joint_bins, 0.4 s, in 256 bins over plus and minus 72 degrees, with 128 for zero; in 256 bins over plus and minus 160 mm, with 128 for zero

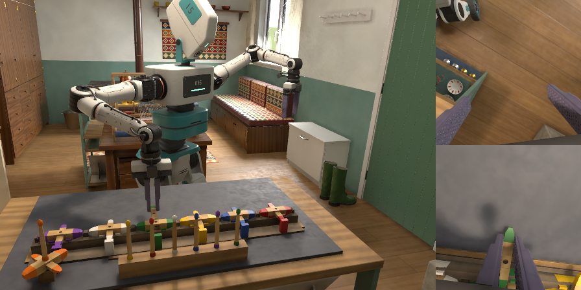R joints 90 90 -106 103 84 -72 54, 369 -511 68, 5 -3 -100, 64 77 1, 17. L joints -30 122 28 95 117 -82 19, 440 419 259, 0 0 -100, 0 100 0, 128. Torso joints 368. Base. Camera 1126 -1214 630, -55 78 -31, 81 58 3

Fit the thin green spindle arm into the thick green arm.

127 118 130 108 134 129 117 0 128 128 128 128 128 128 128 255 128 128 128 128
